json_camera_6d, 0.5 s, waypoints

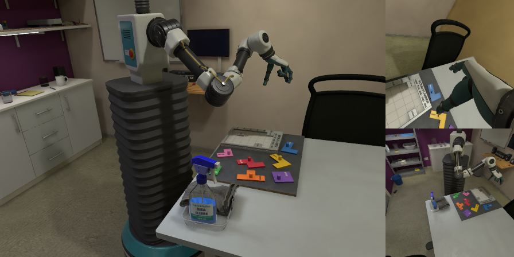R 394 -220 1318, 6 92 39, 97 -15 20, 96, tips 15 -12 123, 24 105 124, 6 106 125, -10 40 66, -21 39 60. Base. Camera 664, -5 -92 -38
{"arm": {"position": [0.394, -0.220, 1.318], "rotation": [-0.242, -0.364, 0.899, 0.968, -0.149, 0.200], "gripper": 0.096, "thumb": [0.015, -0.012, 0.123], "index": [0.024, 0.105, 0.124], "middle": [0.006, 0.106, 0.125], "ring": [-0.010, 0.040, 0.066], "little": [-0.021, 0.039, 0.060]}, "base": [0.000, 0.000, 0.000]}

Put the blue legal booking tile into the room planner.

{"arm": {"position": [0.390, -0.218, 1.322], "rotation": [-0.232, -0.367, 0.901, 0.971, -0.136, 0.195], "gripper": 0.096, "thumb": [0.015, -0.012, 0.123], "index": [0.023, 0.106, 0.124], "middle": [0.006, 0.106, 0.125], "ring": [-0.011, 0.040, 0.066], "little": [-0.021, 0.039, 0.060]}, "base": [0.000, 0.000, 0.000]}
